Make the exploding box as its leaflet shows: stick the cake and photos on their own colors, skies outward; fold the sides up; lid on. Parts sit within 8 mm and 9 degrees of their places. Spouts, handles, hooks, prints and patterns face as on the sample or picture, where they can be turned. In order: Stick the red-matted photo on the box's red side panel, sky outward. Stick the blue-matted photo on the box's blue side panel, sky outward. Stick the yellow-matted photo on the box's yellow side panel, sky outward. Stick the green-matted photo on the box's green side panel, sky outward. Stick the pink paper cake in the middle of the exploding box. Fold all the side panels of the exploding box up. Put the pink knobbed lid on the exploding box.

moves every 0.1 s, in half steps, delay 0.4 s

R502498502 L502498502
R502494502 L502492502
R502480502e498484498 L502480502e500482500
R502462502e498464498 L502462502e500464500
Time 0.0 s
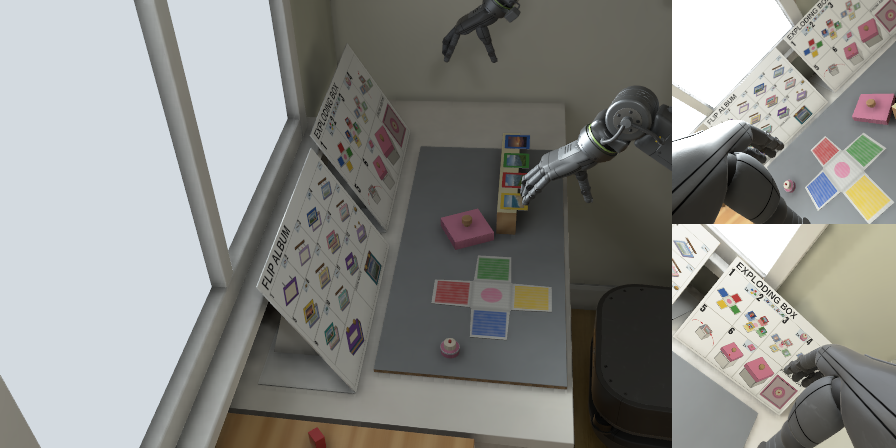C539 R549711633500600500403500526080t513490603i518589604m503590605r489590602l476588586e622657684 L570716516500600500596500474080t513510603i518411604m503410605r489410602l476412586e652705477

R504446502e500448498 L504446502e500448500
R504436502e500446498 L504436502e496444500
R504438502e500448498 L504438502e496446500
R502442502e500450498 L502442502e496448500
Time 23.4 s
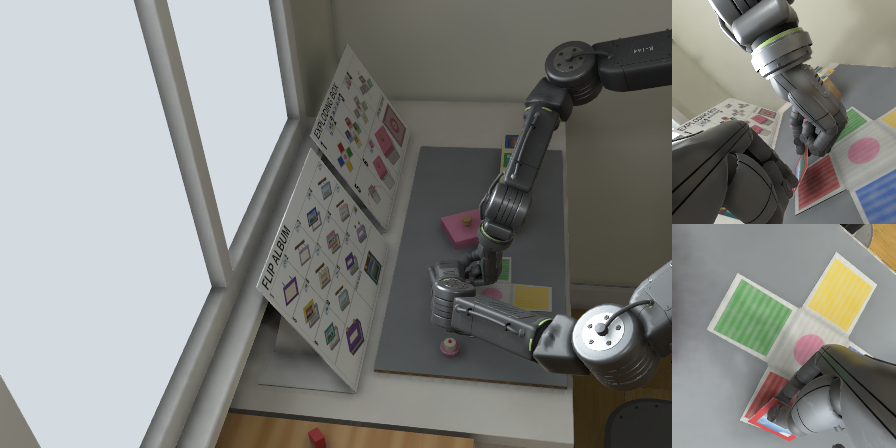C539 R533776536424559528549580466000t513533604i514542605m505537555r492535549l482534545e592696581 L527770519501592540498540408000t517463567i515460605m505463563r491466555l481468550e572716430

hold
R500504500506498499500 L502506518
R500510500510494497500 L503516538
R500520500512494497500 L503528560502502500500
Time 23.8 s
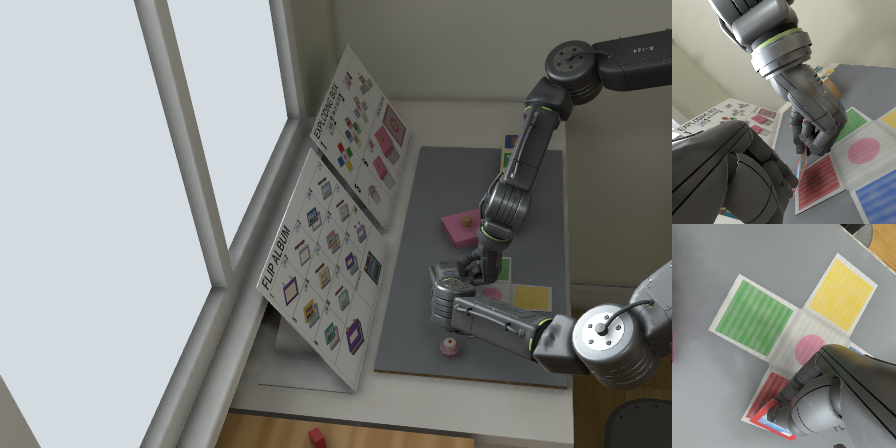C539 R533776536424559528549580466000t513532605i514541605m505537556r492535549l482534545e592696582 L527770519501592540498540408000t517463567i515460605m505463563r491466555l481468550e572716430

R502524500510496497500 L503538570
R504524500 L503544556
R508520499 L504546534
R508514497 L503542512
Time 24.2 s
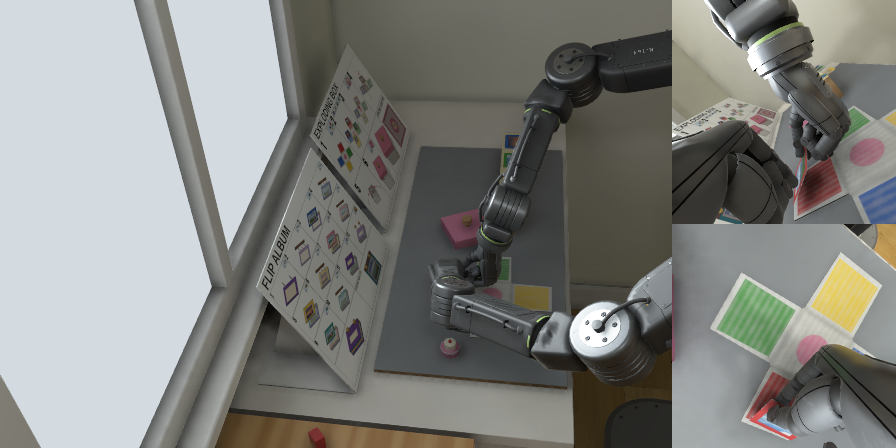C539 R532777536424559528551581470000t513532605i514541605m505537556r492535549l482534545e591697580 L526772523501591540497540409000t517463567i515460605m505463563r491466555l481468550e572717433

R506506497 L504538503
R504498500 L502524500
hold
L502510500i499500500
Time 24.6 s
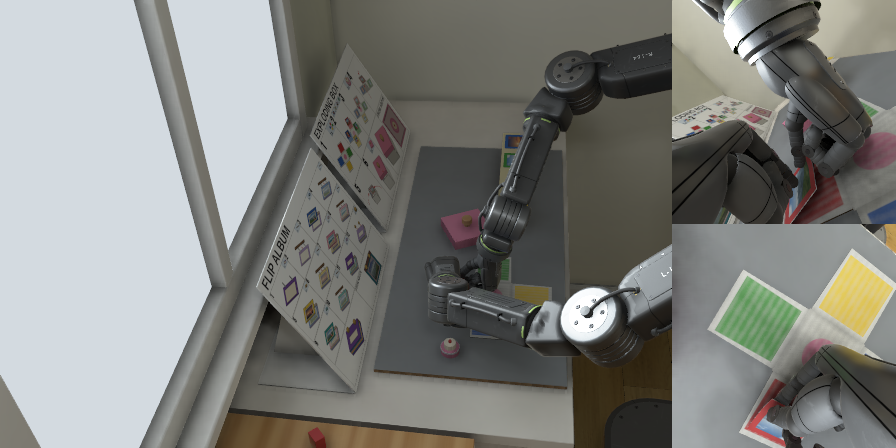C539 R533781536424558530552581473000t513532605i514541605m505537556r492535549l482534545e591699577 L526780531502591541497541409000t517463567i515460605m505463563r491466555l481468550e572722445

R502494500
hold
hold
hold
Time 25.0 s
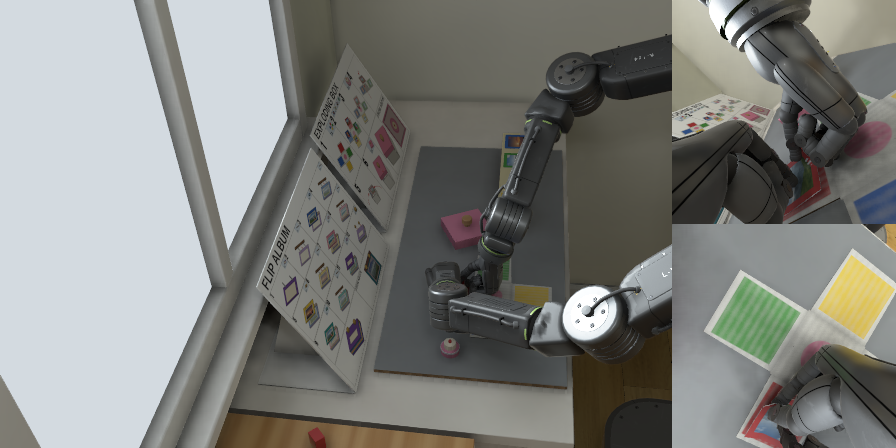C539 R533782536424558529552581473000t513534604i514543606m505537556r492535549l482534545e591700577 L526783532502591542497542409000t517463567i515459605m505463563r491466555l481468550e574724448

R498488502t501503499i501495499
R495480505t500501500i500498500 Li500501500
R493476505t500499500i500499500
R495476505t500498500i500498499
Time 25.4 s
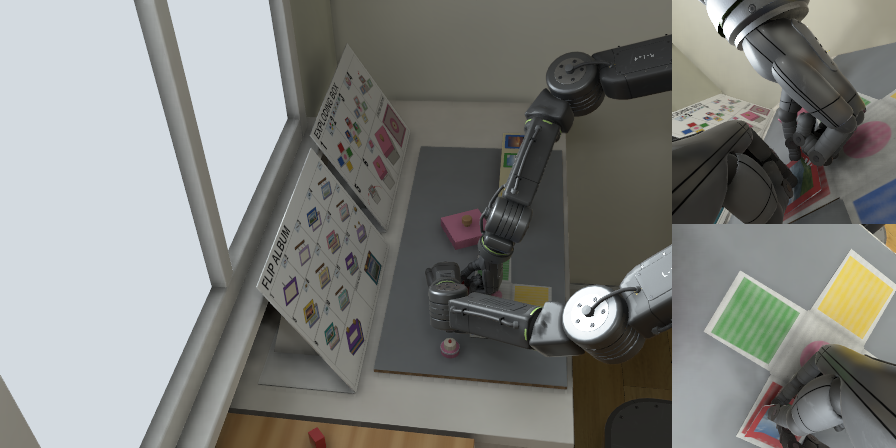C539 R533782536424558530552581473000t513534604i514544606m505537556r492535549l482534545e591700577 L526783532502591542497542409000t517463567i514459605m505463563r491466555l481468550e574724448

R496478502t500497500i500497499
R496478502t500496500i501496499 Li500502499
R498476502t500493500i500500498m500500501r500500501l500500501
R500476502i500502498m500500504r500498502l500499502 Li500503499
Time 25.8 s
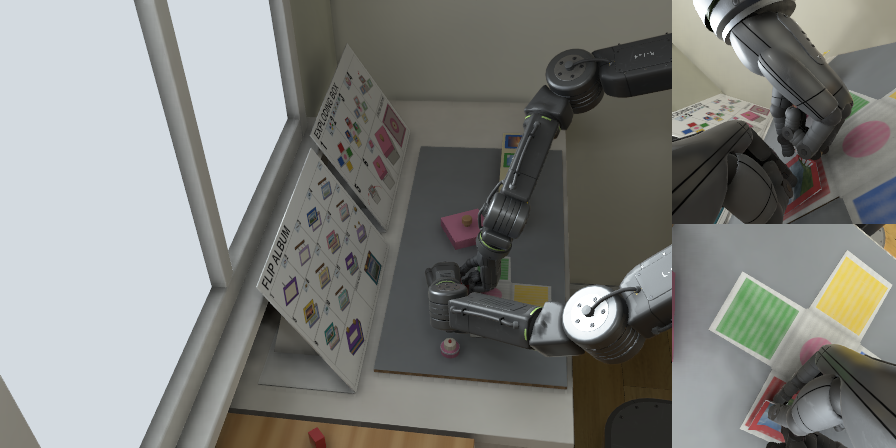C539 R532779536424559529552581473000t513534604i513551607m505537556r492535549l482534545e591698578 L526783532502591542497542409000t517463567i514459605m505463563r491466555l481468550e574724448

R502480500i500497496m500500502r500498503l500499503 Li501506498
R504486498i501490495m500500502r500498503l501499503
R506488497i501486495m500500503l501499503 Li500503499
R506488497i501483496m500500504r500500502l500500501
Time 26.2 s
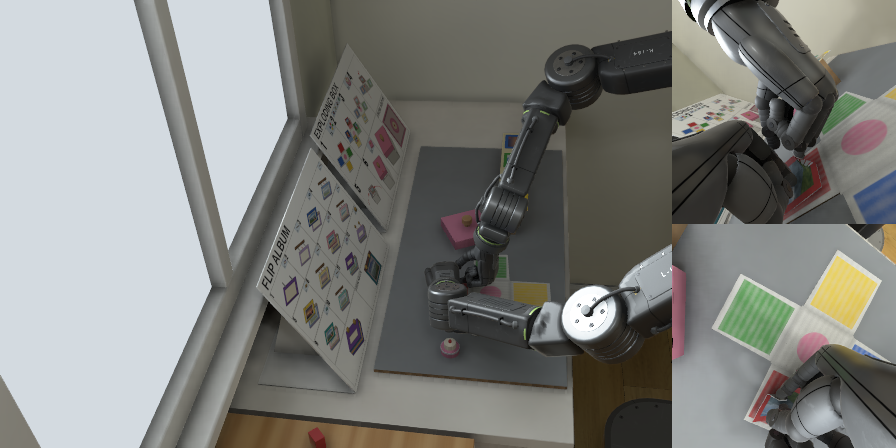C539 R531776537424558530552581473007t513529604i512560608m505537556r492535550l482534545e591697578 L526783532502591542497542409000t517463567i514458605m505463563r491466555l481468550e574724448

R506486499i502481496l500500501
R506486499i503479496r500500501l500500501
R506486499i503477495r500500501 Li500504499
R504486500i503476494
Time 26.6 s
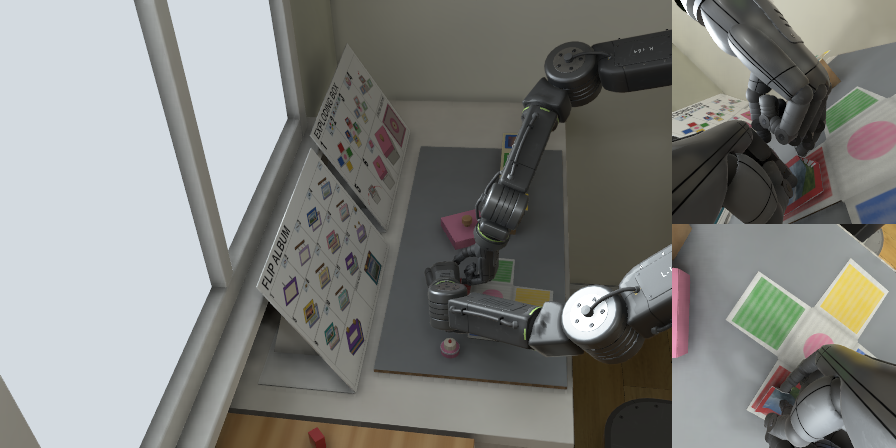C539 R531774536424558530552581473012t513526604i512565605m505537560r492533553l482533549e591695579 L526783532502591542497542409000t517463567i514459605m505463563r491466555l481468550e574724448

R504486500i503475494r500501501e498486502
R504486500i504475493 Li501505498
Ri504474492 Li501506498
Ri501494499
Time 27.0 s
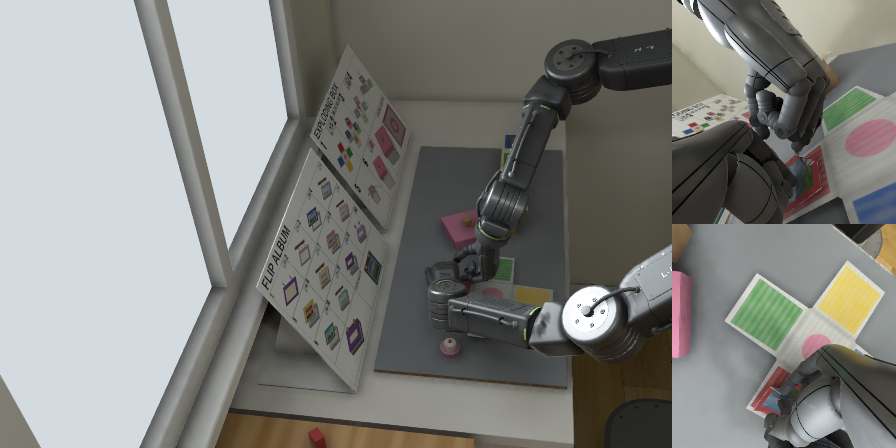C539 R531773536424558530552581473011t513526604i512562606m506537562r492533554l482533550e591695580 L526782532502591542497542409000t517463567i514458605m505463563r491466555l481468550e573724448

Ri498511505
Ri497515505
Ri498510503 Li500503499
Li500502499
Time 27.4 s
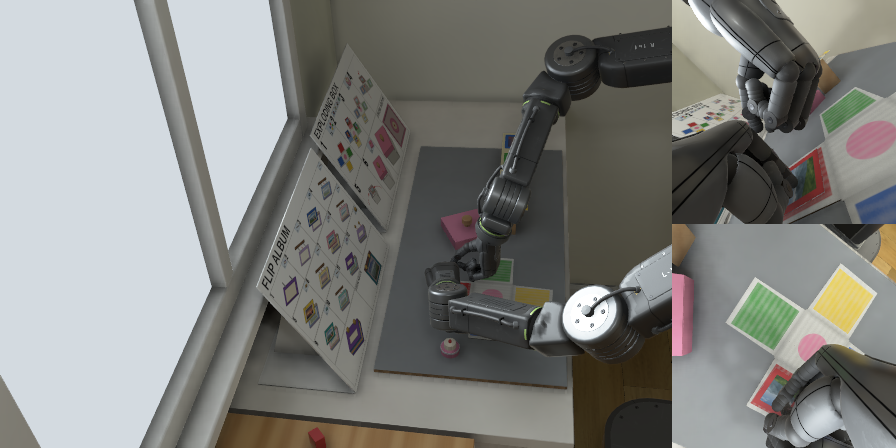C539 R532771536424558529552581473000t513526604i516537599m506537562r492534555l482533550e590693580 L526783532502591542497542409000t517463567i514460604m505463563r491466555l481468550e574724448

hold
R500500500
hold
hold
